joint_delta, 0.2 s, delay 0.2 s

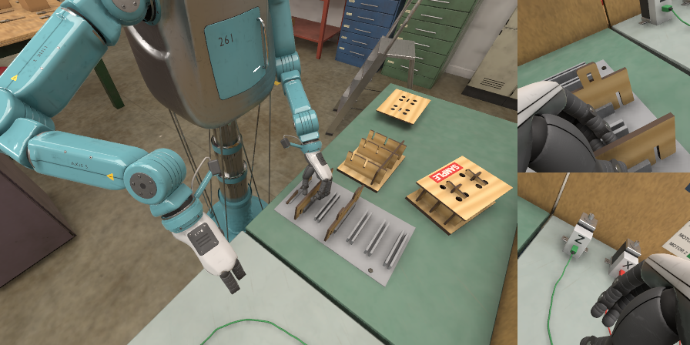R joints 15 68 -27 108 43 -55 53, 450 -396 1116, 3 14 -99, 97 -26 0, 23, tips 15 28 124, 21 65 126, 4 66 125. L joints 12 3 -44 80 -2 -46 55, 417 -34 944, -1 -39 -92, -100 1 0, 16, tips 16 -31 125, 21 -62 126, 4 -62 125. Torso joints 553. Base. Camera 622 -494 1587, -45 49 -74, 75 66 -2

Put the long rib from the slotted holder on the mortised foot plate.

R500500500500500500500501t500500500i500499500m500500500 L499500500501499500500486t500493500i500508500m500505500 B500500500
